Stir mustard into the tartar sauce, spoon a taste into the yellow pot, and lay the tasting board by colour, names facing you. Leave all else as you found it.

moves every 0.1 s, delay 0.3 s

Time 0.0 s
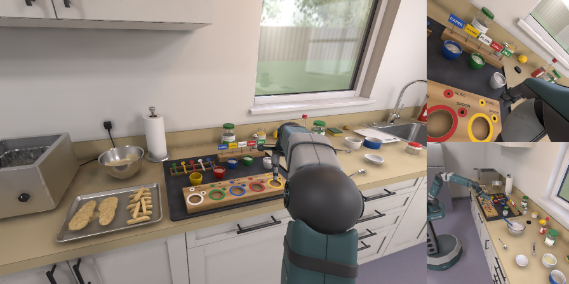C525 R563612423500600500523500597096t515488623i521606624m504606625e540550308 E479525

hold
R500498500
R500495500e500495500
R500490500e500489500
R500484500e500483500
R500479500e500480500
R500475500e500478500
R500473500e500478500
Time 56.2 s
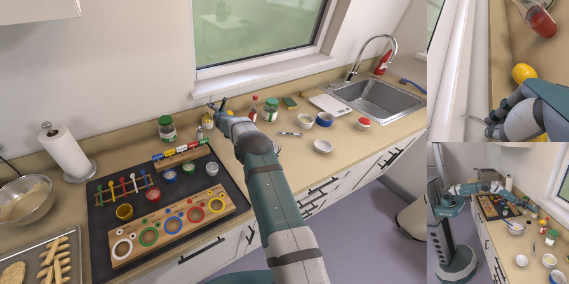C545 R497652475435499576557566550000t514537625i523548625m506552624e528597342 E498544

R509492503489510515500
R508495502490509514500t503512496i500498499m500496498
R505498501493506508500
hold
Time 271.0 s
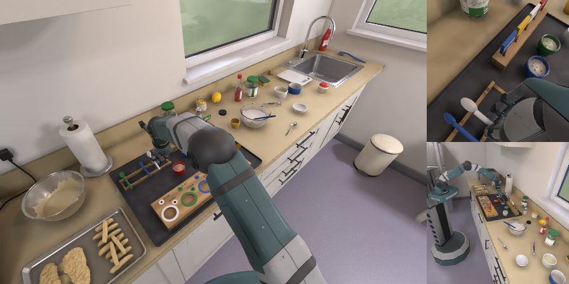C545 R438670393440578480554557562004t515537625i524556626m507557625e502572319 E498544

R519493469517503516500
R518493470517503516500
R518494470517502516500
R518494471517502517500
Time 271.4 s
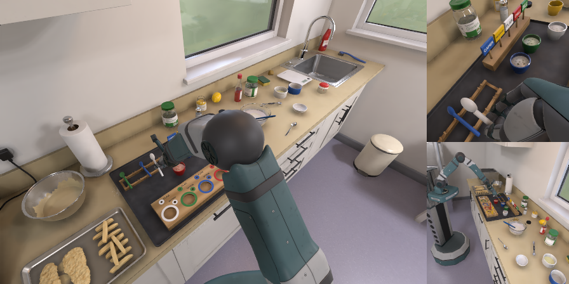C545 R445665381424565502545551573004t515537625i524556626m507556625e510555307 E498544

R518496472517502517500
R517500473517502518500
R517504475517501518500
R517508476517501518500
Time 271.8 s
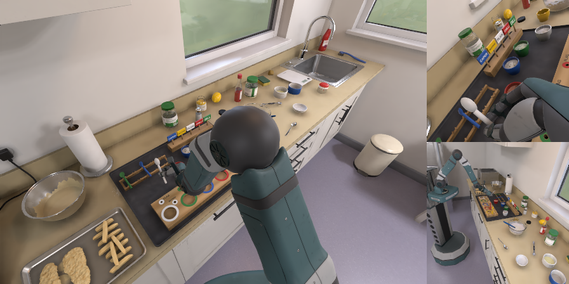C545 R453662370411543518537541583004t516537625i524556626m507556625e513551303 E498544

R517510478516501517500
R516512480513501515500
R514513483510501512500
R511515487506500507500
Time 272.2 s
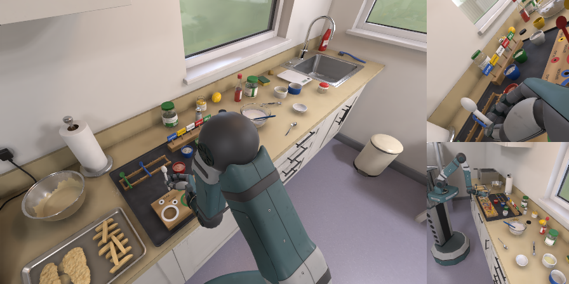C545 R460661360405515527530528591004t516537625i524556626m507556625e506560311 E498544

R507512492503500503500
R503507496
R501502499
hold
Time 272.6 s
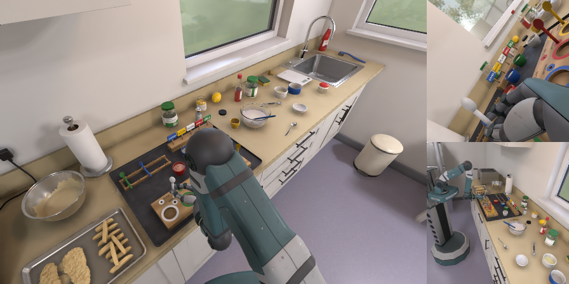C545 R466665352404495529527520594004t516537625i524556626m507556625e499577321 E498544

hold
R499502499503499498500
R497503498507499496500
R496504497509499494500
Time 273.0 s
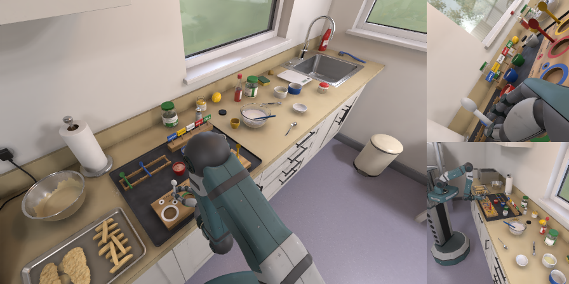C545 R467666352404494529527519594004t516537625i524556626m507556625e498580322 E498544

R497504497510499494500
R498505497507499496500
R499506499
R500507499
